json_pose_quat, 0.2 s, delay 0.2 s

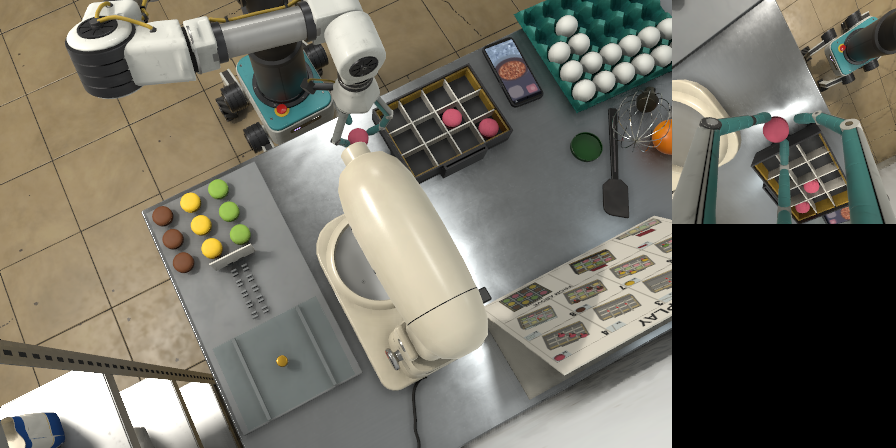R 519 -26 106, 0 -1 -100, -47 88 -1, 42, tips 0 -29 199, 21 12 198, -25 15 199. Base. Camera 966 -275 1189, -26 11 -96, 48 87 -3
{"arm": {"position": [0.519, -0.026, 0.106], "rotation": [0.001, 0.243, -0.970, 0.004], "gripper": 0.042, "thumb": [0.000, -0.029, 0.199], "index": [0.021, 0.012, 0.198], "middle": [-0.025, 0.015, 0.199]}, "base": [0.000, 0.000, 0.000]}

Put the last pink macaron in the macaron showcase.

{"arm": {"position": [0.502, 0.082, 0.109], "rotation": [0.000, 0.243, -0.970, 0.001], "gripper": 0.027, "thumb": [0.000, -0.026, 0.199], "middle": [-0.021, 0.010, 0.198]}}
